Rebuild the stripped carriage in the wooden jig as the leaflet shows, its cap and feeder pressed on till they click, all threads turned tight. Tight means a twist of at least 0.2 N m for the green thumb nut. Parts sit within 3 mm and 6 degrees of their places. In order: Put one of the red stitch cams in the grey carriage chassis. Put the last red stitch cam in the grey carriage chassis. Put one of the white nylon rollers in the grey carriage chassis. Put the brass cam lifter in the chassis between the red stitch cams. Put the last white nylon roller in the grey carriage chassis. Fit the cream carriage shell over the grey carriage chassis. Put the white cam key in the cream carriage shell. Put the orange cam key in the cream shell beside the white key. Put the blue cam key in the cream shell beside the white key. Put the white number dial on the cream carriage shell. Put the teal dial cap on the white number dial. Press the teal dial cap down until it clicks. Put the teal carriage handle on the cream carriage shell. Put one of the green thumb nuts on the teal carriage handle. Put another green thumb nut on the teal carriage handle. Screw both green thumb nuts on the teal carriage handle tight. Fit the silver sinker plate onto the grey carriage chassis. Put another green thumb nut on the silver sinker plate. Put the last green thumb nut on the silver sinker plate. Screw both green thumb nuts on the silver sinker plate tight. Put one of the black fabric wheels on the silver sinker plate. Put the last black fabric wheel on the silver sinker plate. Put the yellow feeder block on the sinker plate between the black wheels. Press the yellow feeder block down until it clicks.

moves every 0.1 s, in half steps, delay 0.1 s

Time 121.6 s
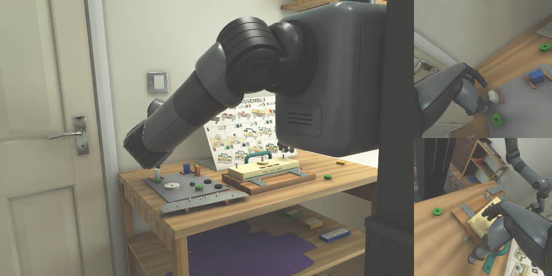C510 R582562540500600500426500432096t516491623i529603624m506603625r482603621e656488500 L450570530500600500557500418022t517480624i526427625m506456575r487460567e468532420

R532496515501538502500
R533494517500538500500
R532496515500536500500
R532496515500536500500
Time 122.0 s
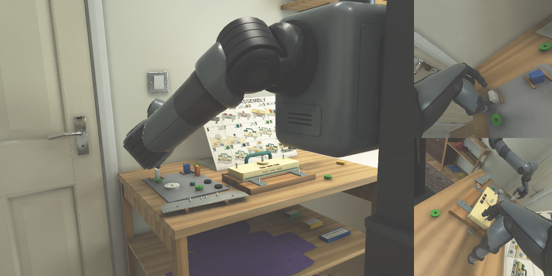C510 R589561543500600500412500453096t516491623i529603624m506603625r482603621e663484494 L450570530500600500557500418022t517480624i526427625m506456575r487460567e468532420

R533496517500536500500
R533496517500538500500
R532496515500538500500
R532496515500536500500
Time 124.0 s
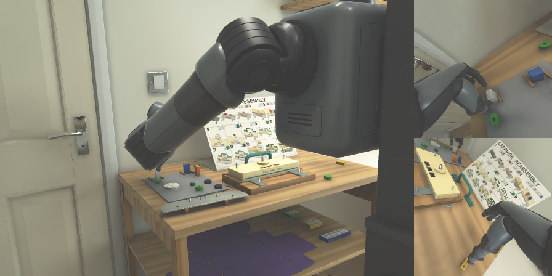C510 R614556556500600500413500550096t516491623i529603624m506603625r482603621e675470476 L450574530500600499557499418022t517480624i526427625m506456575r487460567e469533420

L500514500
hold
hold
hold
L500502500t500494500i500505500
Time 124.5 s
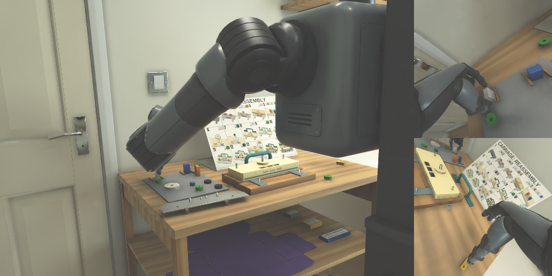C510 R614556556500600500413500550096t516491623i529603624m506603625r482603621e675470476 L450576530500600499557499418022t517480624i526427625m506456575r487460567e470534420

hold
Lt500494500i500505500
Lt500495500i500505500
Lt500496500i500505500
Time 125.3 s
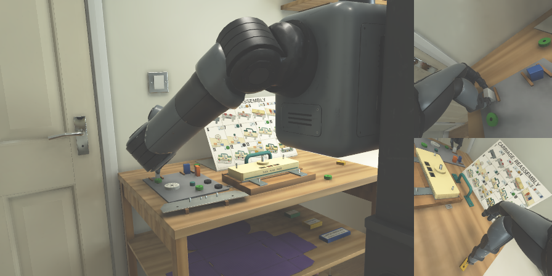C510 R614556556500600500413500550096t516491623i529603624m506603625r482603621e675470476 L450576530500600499557499418009t517472624i525436626m506456575r487460567e470534420

Lt503479493i499519492m500500497r500500497
Lt504479493i499520492m500500497r500500497
Lm500500497r500500497
Lm500500497r500500497
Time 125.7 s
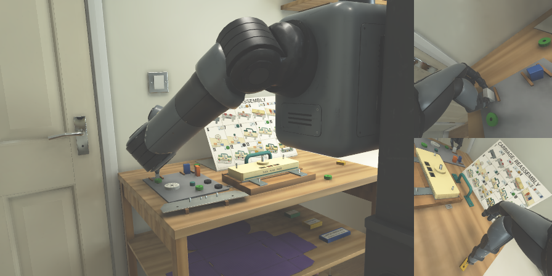C510 R614556556500600500413500550096t516491623i529603624m506603625r482603621e675470476 L450576530500600499557499418007t515470623i525437625m506456571r487460563e470534420

Lm500500497r500500497
hold
L500494500t506480493m500500497r500499497
L500482500
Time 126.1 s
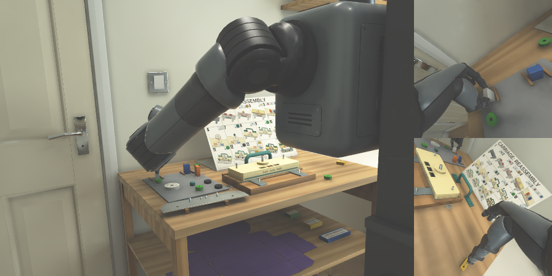C510 R614556556500600500413500550096t516491623i529603624m506603625r482603621e675470476 L450576530500600499557499418007t515470623i525437625m506456567r487460560e470534420

L508472498500504500500m500500497r500499498
L523466497501508502500
L545470495501516502500e488494490
L568480492502526504500m500499499r500499499e490500485
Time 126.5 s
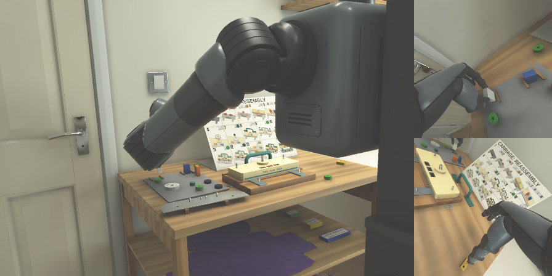C510 R614556556500600500413500550096t516491623i529603624m506603625r482603621e675470476 L454569529500600500553500416007t515470623i525437625m506456564r487458557e468533419

L582490490502532504500e494506483
L588492489502532504500e497508486
L590492488502532504500
L590492488502534504500
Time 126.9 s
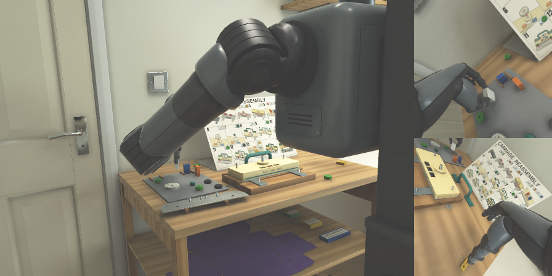C510 R614556556500600500413500550096t516491623i529603624m506603625r482603621e675470476 L469566528497600502536503407007t515470623i525437625m506455563r486458556e467534416

L588492489502534504500
L588492489504534503500
L588492489503534501500
L588492487503532501500
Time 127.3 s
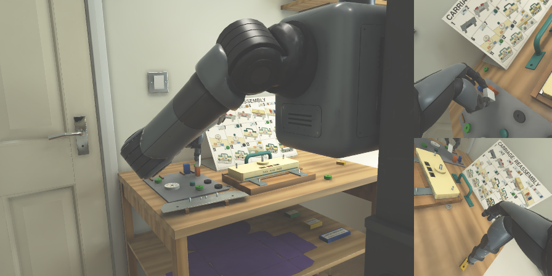C510 R614556556500600500413500550096t516491623i529603624m506603625r482603621e675470476 L491564525494600506507506400007t515470623i525437625m506455563r486458556e468536414

L588490484504532503500
L588492484505534502500t506480494i498520492
L588492484504534500500
L588492483503534501500e502494513
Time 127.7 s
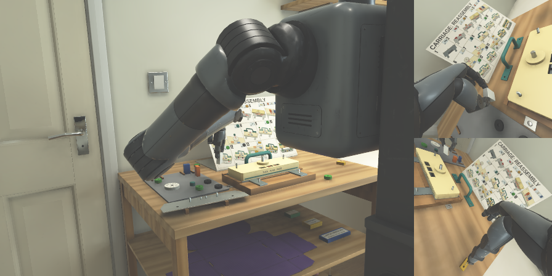C510 R614556556500600500413500550096t516491623i529603624m506603625r482603621e675470476 L510561522495599510483509402007t516470623i525437625m506455563r486458556e469537415

L588492483504534500500e504492516
L586492483504532500500
L588492483504532500500
L588490483504532500500
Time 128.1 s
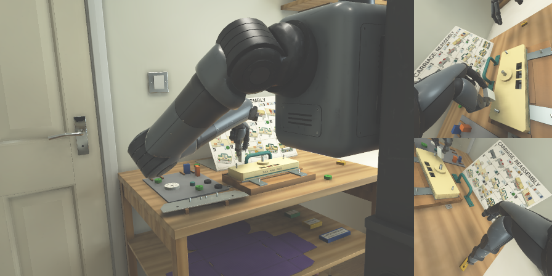C510 R614556556500600500413500550096t516491623i529603624m506603625r482603621e675470476 L529559518497599515459512410008t516470623i525437625m506455563r486458556e471537418

L583494483504532500500
L581498483504532500500
L563508486504524500500
L537526493502514499500t506479493
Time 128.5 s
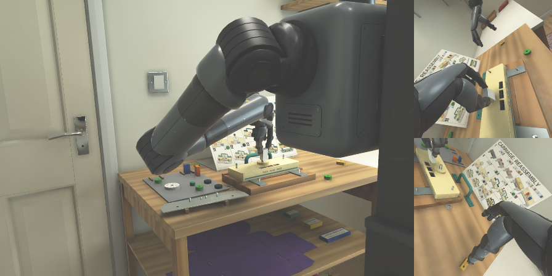C510 R614556556500600500413500550096t516491623i529603624m506603625r482603621e675470476 L547558515500598519439515422008t516470623i525437625m506455563r486458556e474537422

L514530497
L504516498499502498500
hold
hold
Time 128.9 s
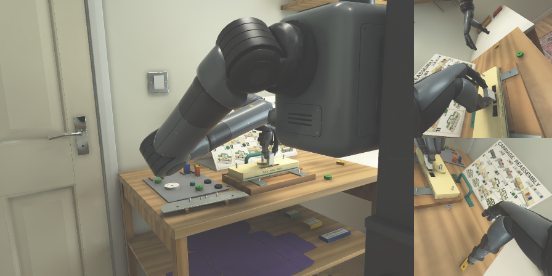C510 R614556556500600500413500550096t516491623i529603624m506603625r482603621e675470476 L550561514502598519436515425008t517470623i525437625m506455563r486458556e476538423

L500502500
L500504500502504499500
L498506501503512501500
L496506500504516503500
L496506500503518501500
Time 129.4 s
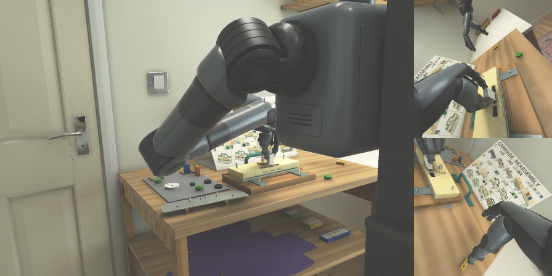C510 R614556556500600500413500550096t516491623i529603624m506603625r482603621e675470476 L550562514502598520433516428008t517471623i525437625m506455563r486458556e475537423

L496506502501514502500
hold
L500502500500502500500
hold
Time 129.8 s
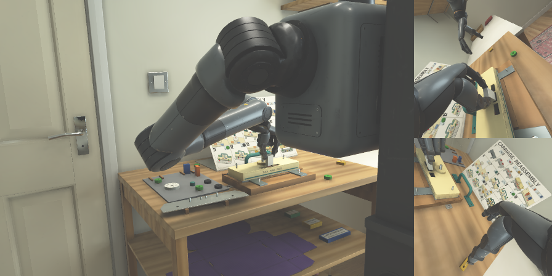C510 R614556556500600500413500550096t516491623i529603624m506603625r482603621e675470476 L550563515503598521426516435008t517471623i525437625m506455563r486458556e473535423

hold
L501504497
L501508497
L500508496
L499504494
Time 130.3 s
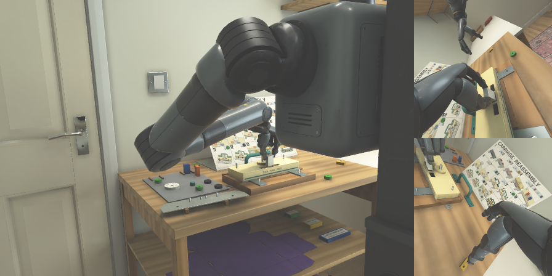C510 R614556556500600500413500550096t516491623i529603624m506603625r482603621e675470476 L550563514503598521426516435008t517471623i525437625m506455563r486458556e473535423

L499504494
L498506496
L499508503491500500500
L498510510480500501500
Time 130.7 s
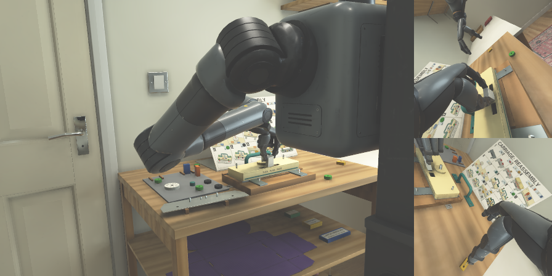C510 R614556556500600500413500550096t516491623i529603624m506603625r482603621e675470476 L550563513503598521426517435008t517470623i525437625m506455563r486458556e473536422

L499512516474500502500
L500512518475500504500
L501508511484500504500
L502502504494500501500
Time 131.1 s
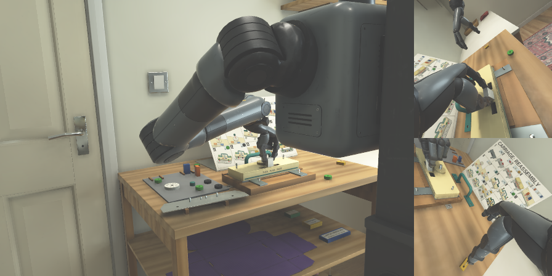C510 R614556556500600500413500550096t516491623i529603624m506603625r482603621e675470476 L550566516502600505425505434008t517471623i525437625m506455563r486458556e475532430

hold
hold
L500506500
L500514500
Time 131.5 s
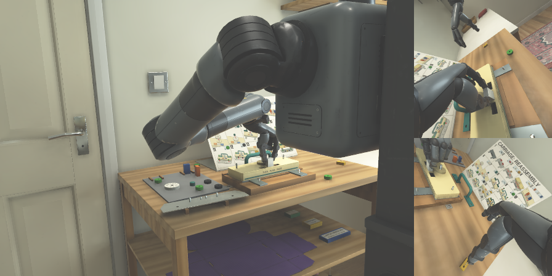C510 R614556556500600500413500550096t516491623i529603624m506603625r482603621e675470476 L550566516502600502425503434008t517471623i525437625m506455563r486458556e476531431

L499516498
L499514498
L500512500
L500510500
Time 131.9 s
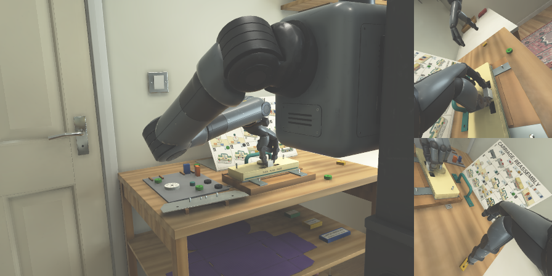C510 R614556556500600500413500550096t516491623i529603624m506603625r482603621e675470476 L550568516502600502425503434008t517470623i525437625m506455563r486458556e476532430

L500508500
L500508500
hold
hold
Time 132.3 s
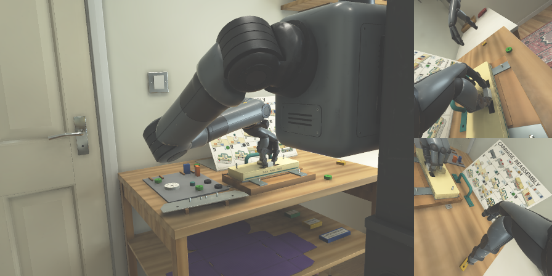C510 R614556556500600500413500550096t516491623i529603624m506603625r482603621e675470476 L550569516502600502425503434008t517471623i525437625m506455563r486458556e476532430

Lt502489497i499510497
Lt500501500i500501500
Li500499500
Lt500502500i500499500
Lt500502500i500499499
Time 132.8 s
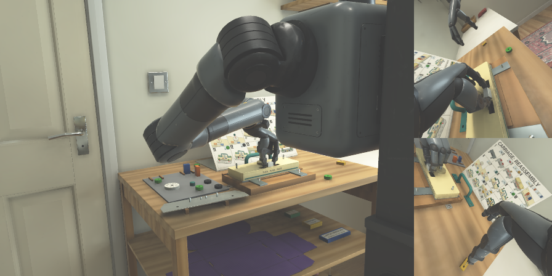C510 R614556556500600500413500550096t516491623i529603624m506603625r482603621e675470476 L550569516502600502425503434009t517471623i525435625m506455563r486458556e477532430

Lt500503500i500498499
Lt500506500i500496500m500501504r500501504
Lt500507501m500500506r500502506
L499504498t500507501m500500506r500502507
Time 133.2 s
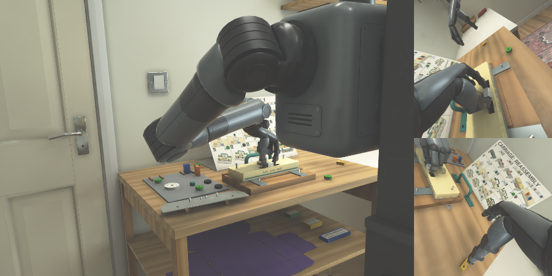C510 R614556556500600500413500550096t516491623i529603624m506603625r482603621e675470476 L550570516502600502425503434013t517473623i525432624m506455564r487458557e477532430

Lt500502500m500500506r500501506
Lt500499500m500500505
Lm500500504r500500502
Lr500500501
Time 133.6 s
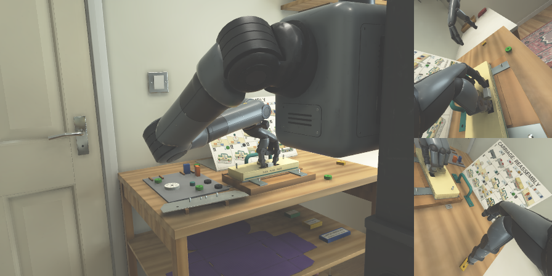C510 R614556556500600500413500550096t516491623i529603624m506603625r482603621e675470476 L550570516502600502425503434019t517479624i526430625m506456573r487460565e476532430

Lt500499500r500500501
hold
L500490500
L500468500
L500466500
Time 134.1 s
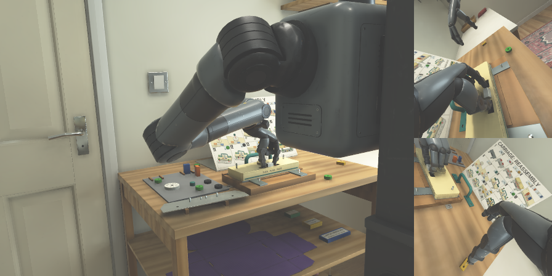C510 R614556556500600500413500550096t516491623i529603624m506603625r482603621e675470476 L550569516502600502425503434018t517477624i526430625m506456575r487460567e476532430

L500482500
hold
hold
hold
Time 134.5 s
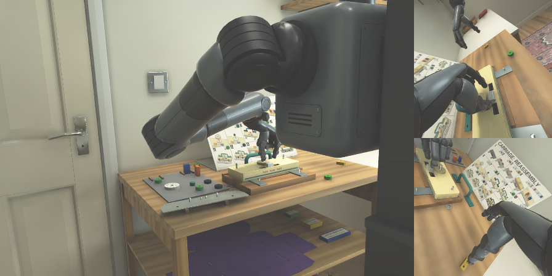C510 R614556556500600500413500550096t516491623i529603624m506603625r482603621e675470476 L550564516502600502425503434018t517477624i526430625m506456575r487460567e476530431

Lt500501500i500498501m500500501
Lt500508501i501489502m500499512
Lt500521501i502477501m500489531
Lt500528500i503473499m500461545
Lt500526497i502476497m500441535
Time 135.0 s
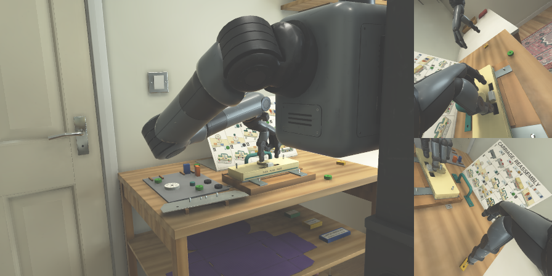C510 R614556556500600500413500550096t516491623i529603624m506603625r482603621e675470476 L550564516502600502425503434043t517491625i527413627m506451599r487460567e476530431

Lt500516497m500457516
Lm500476501
Lm500490499
hold
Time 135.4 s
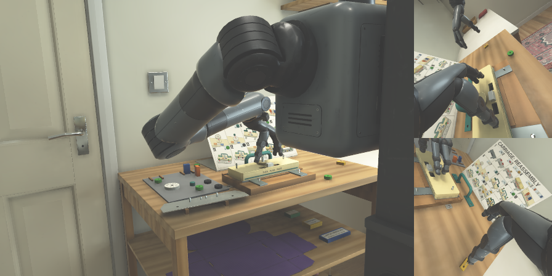C510 R614556556500600500413500550096t516491623i529603624m506603625r482603621e675470476 L550564516502600502425503434096t517512622i529396624m506400625r487460567e476530431

L496490502t500496502i500505501m500508500
L488466504500502500500t500490502i499510501m500512500
L467464510500506500500t500489502i499510500m500512500
L436484519498510501500t500489501i499507499m500511500
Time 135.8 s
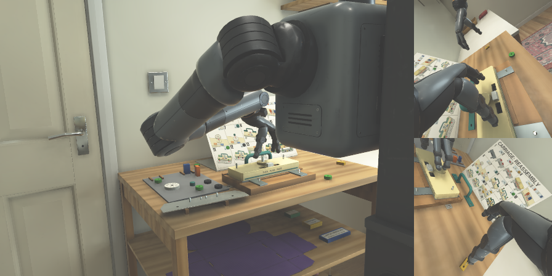C510 R614556556500600500413500550096t516491623i529603624m506603625r482603621e675470476 L548559517502600502424503435086t516507623i528405626m506404625r487460567e475529432

L414504526498512501500i499507499m500512500
L404514528498512501500i499510500m500512500
L404520526498514501500t500495499i499510500m500512500
L404520528498514501500t500492499i499511500m500512500
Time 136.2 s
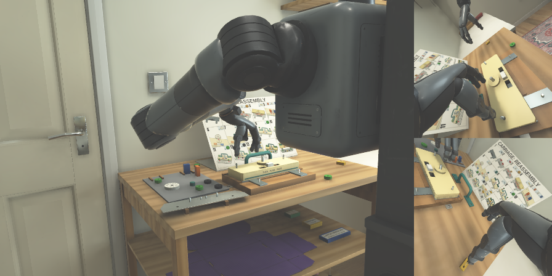C510 R614556556500600500413500550096t516491623i529603624m506603625r482603621e675470476 L533560521501600501419502441065t517497624i527414625m506417625r487460567e470524431

L406518527501514502500t500491500i499511500m500510500
L406520527501514502500t500490500i499507500m500505500
L405520526499514503500t500489500i499506500m500503500
L406520527499514503500t500489500
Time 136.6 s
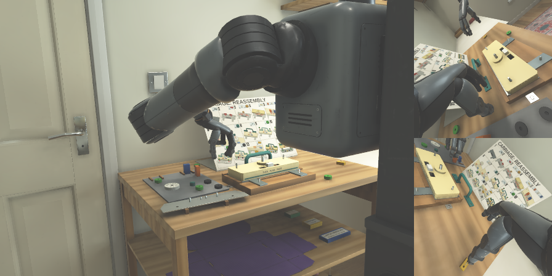C510 R614556556500600500413500550096t516491623i529603624m506603625r482603621e675470476 L510564528501600501413501451041t517486624i526428625m506430625r487460567e469521432

L412518525499512503500t500499499i500504499m500502499
L424516523499512503500t501493499i500506499m500504499r500500498
L439516517499510503500t500496500i500500499m500499500r500500501
L461520511t500493499i500502499m500502499r500500499
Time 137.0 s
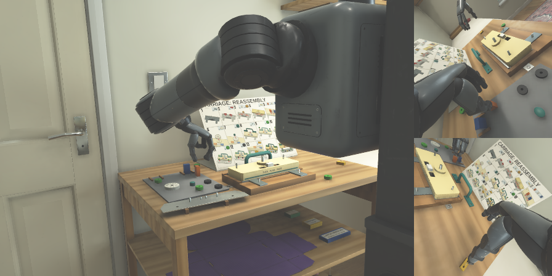C510 R614556556500600500413500550096t516491623i529603624m506603625r482603621e675470476 L493567532501600500409500459030t517479623i525433624m506432624r487460566e472516438

L480518505501502502500t500499500i500497500m500498500r500500501
L492510502i500498501m500499501
hold
hold
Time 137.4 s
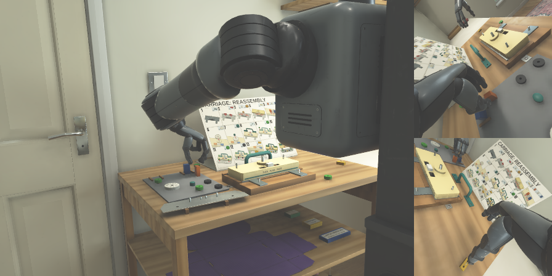C510 R614556556500600500413500550096t516491623i529603624m506603625r482603621e675470476 L488570534500600500408500462027t517475623i526431625m506431625r487460567e475515441

hold
hold
L502512504499502498500
L505524506498506496500
L505526506
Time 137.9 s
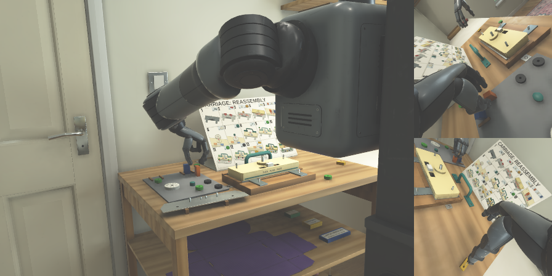C510 R614556556500600500413500550096t516491623i529603624m506603625r482603621e675470476 L488572534501600500407501463027t517475623i526431625m506431625r487460567e476515442

L502520504
L500512500
hold
hold
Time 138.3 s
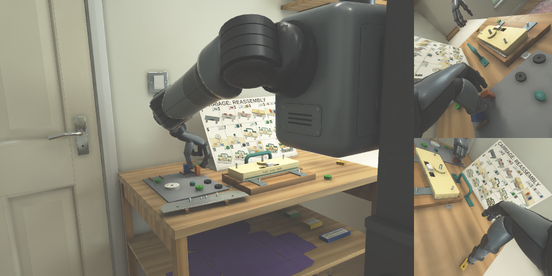C510 R614556556500600500413500550096t516491623i529603624m506603625r482603621e675470476 L489575535502600499407501464027t517475623i526431625m506431625r487460567e479515445

hold
Lt500498501i500503500m500503500
Lt500496501i499505500m500506500
Lt500495500i499505500
Lt500494500i499506500m500506500
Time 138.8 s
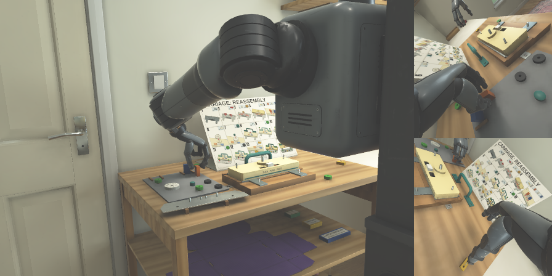C510 R614556556500600500413500550096t516491623i529603624m506603625r482603621e675470476 L489575535501600499407501464023t517473624i525433625m506434625r487460567e479515444

Lt500494500i499506500m500506500
Lt500495500i499506500m500506500
Lt500499500i499506500m500506500
Lt500492497i500504498m500504498r500500499
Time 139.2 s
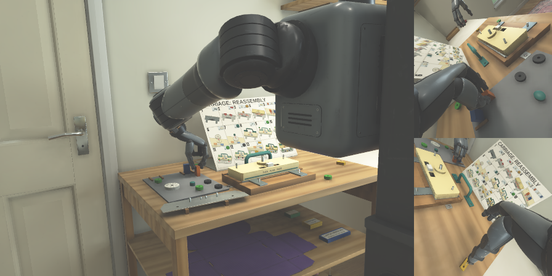C510 R614556556500600500413500550096t516491623i529603624m506603625r482603621e675470476 L489575535501600500407501464012t517468624i525439625m506440625r487460567e479515444

Lt501483494i500506497m500506496r500500497
Lt502476491i499508496m500508495
Li499510496m500509495r500500497
Lt503479493i499511496m500510495r500500497
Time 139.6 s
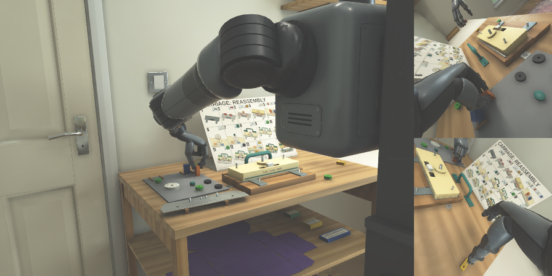C510 R614556556500600500413500550096t516491623i529603624m506603625r482603621e675470476 L489575535501600499407501464009t517466623i525441625m506441625r487460564e479515444

Lt503480493r500500497
Lr500500497
hold
L498500501r500499497
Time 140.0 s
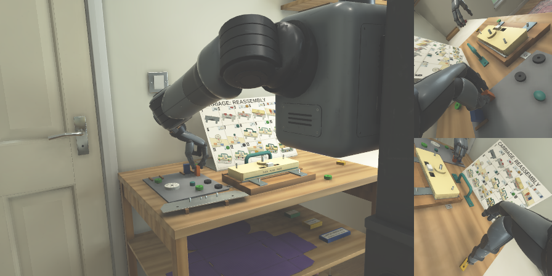C510 R614556556500600500413500550096t516491623i529603624m506603625r482603621e675470476 L489575535501600500407501464008t517466623i525441625m506441625r487460561e479515444

L500488500
L500476500
L502462499500498500500r500499499
L507454496499494498500
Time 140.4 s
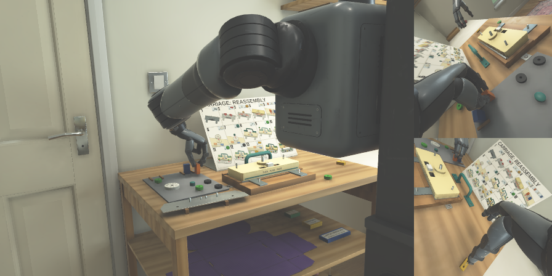C510 R614556556500600500413500550096t516491623i529603624m506603625r482603621e675470476 L489572535501600500407501464008t517466623i525441625m506441625r487459558e478515444

L521452492501484497500e460498469
L531458486500472496500
L537472481500468496500
L540486482500468496500
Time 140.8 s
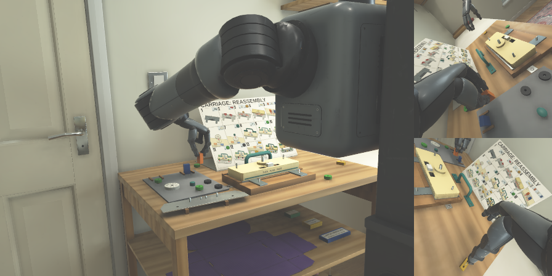C510 R614556556500600500413500550096t516491623i529603624m506603625r482603621e675470476 L493562533502600500412502453008t517466623i525441625m506442625r487458557e470515437

L540496482500466496500
L540502482501466493500
L540504482502466495500
L540502482502466495500
